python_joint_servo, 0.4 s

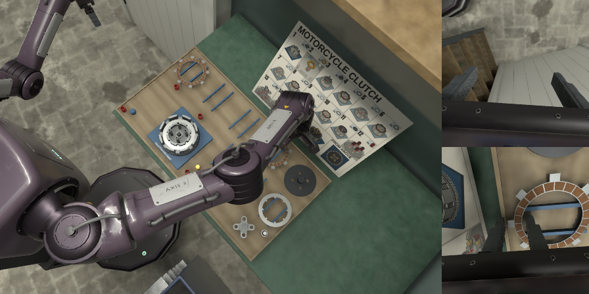R joints 84 34 -126 43 -58 23 28, 595 -409 26, 0 0 -100, -98 18 0, 30. L joints 25 12 8 86 18 -113 -59, 545 369 127, 0 1 -100, 50 87 1, 110. Torso joints 833. Base. Camera 221 -412 1056, 21 15 -97, 60 -80 1
right.servo_j([1.474, 0.591, -2.194, 0.754, -1.008, 0.410, 0.489])
right.gripper.move(0.030)
left.servo_j([0.439, 0.209, 0.135, 1.500, 0.318, -1.980, -1.029])
left.gripper.move(0.110)
torso.move(0.833)
base.move(0.000, 0.000, 0.000)

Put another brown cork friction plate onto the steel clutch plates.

right.servo_j([1.473, 0.588, -2.195, 0.750, -1.008, 0.413, 0.489])
right.gripper.move(0.000)
left.servo_j([0.439, 0.209, 0.135, 1.499, 0.318, -1.980, -1.029])
